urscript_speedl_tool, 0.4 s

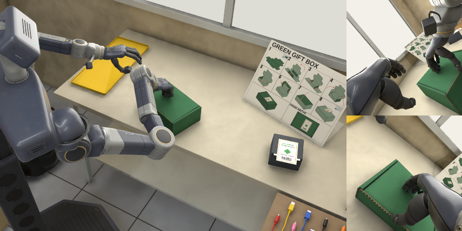R -45 1168 1277, 1 100 1, 63 -2 78, 66, tips 16 3 124, 21 86 125, 5 83 125, -13 89 121, -27 89 109. L -164 1079 1383, 61 79 6, -78 62 -8, 68, tips 15 -5 125, 21 -88 125, 4 -88 125, -12 -89 122, -28 -90 109. Base. Camera 1263, 1 71 71, 100 -2 0

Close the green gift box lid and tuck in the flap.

speedl(in_tool([-0.004, 0.014, -0.002, 0.00, 0.00, 0.00]), a=5) # right
rq_move(73) # right
set_thumb([-0.002, 0.005, -0.001]) # right
set_index([0.000, 0.003, 0.000]) # right
set_middle([-0.002, 0.011, 0.000]) # right
set_ring([0.000, 0.000, 0.000]) # right
set_little([0.000, 0.000, 0.000]) # right
speedl(in_tool([0.000, 0.000, 0.000, 0.00, 0.00, 0.00]), a=5) # left
rq_move(74) # left
set_thumb([0.000, 0.000, 0.000]) # left
set_index([0.000, 0.000, 0.000]) # left
set_middle([0.000, 0.000, 0.000]) # left
set_ring([0.000, 0.000, 0.000]) # left
set_little([0.000, 0.000, 0.000]) # left
set_base([0.000, 0.000, 0.000])
